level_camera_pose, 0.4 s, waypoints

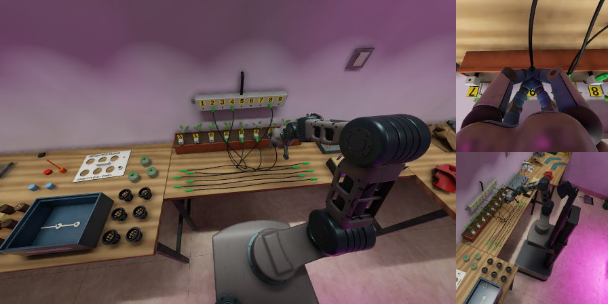R 254 599 587, -4 81 59, -75 -42 52, 0, tips 0 -12 160, 14 0 160, 0 7 158, -9 0 158. Base. Head -8 50. Camera 726, 0 77 64, 100 0 0
R564650397496581559425458552000t500500500i500500500m500500500r500500500 B500500500 E500500

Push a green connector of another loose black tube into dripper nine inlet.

R563650399496580560425458551000t500527483i462500473m500468475r534500474
